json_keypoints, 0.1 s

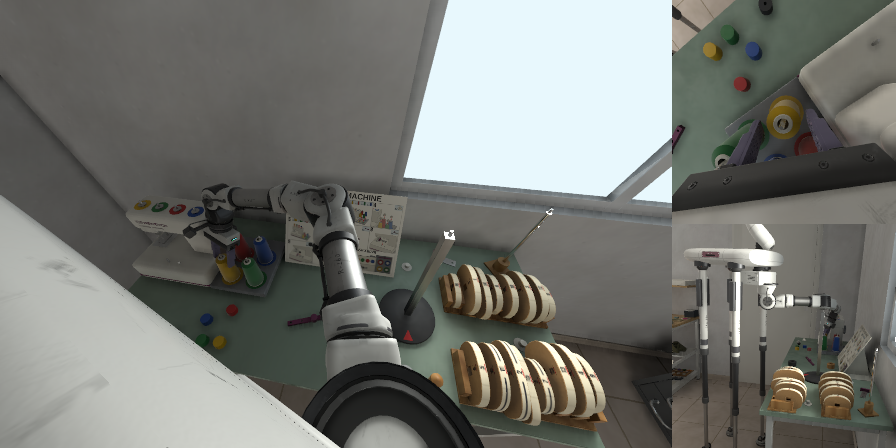R 445 570 870, -32 3 -95, 7 100 1, 60. Base. Head 29 46. Camera 241 39 1478, 61 33 -72, 48 -88 0
{"arm": {"points": [482.7, 566.4, 983.8, 442.2, 530.5, 869.4, 447.5, 610.4, 870.5]}, "base": [0.0, 0.0, 0.000], "head": [0.499, 0.798]}

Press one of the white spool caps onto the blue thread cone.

{"arm": {"points": [489.3, 556.4, 1021.8, 448.8, 520.5, 907.4, 454.1, 600.4, 908.5]}, "base": [0.0, 0.2, 0.000]}
